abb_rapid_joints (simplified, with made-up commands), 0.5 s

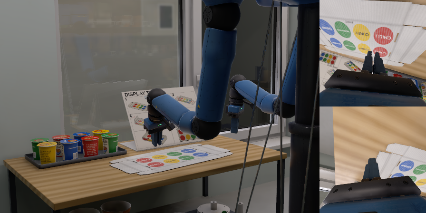R joints 6 15 94 1 -103 -36, 539 -258 914, 9 2 -100, -50 87 -3, 0. L joints -1 6 102 13 -84 -1, 555 159 916, 39 -22 -89, 10 97 -20, 9. Torso joints 750. Base. Camera -1017 1155 1357, 83 -54 -16, -54 -84 -2
T_ROB_R: MoveAbsJ [5.9,14.6,93.7,1.4,-103.2,-35.6], v10, fine, tool0;
T_ROB_R: g_MoveTo 0.0;
T_ROB_L: MoveAbsJ [-0.9,5.8,101.5,12.6,-83.9,-1.3], v10, fine, tool0;
T_ROB_L: g_MoveTo 9.2;
Set_torso [749.6];
Set_base [0.0,0.0,0.0];

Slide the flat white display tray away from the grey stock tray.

T_ROB_R: MoveAbsJ [0.0,12.5,94.3,3.4,-98.0,-49.3], v150, fine, tool0;
T_ROB_R: g_MoveTo 0.4;
T_ROB_L: MoveAbsJ [4.6,-1.1,101.6,19.1,-72.8,-10.3], v100, fine, tool0;
T_ROB_L: g_MoveTo 0.0;
Set_base [-0.1,0.2,0.0];
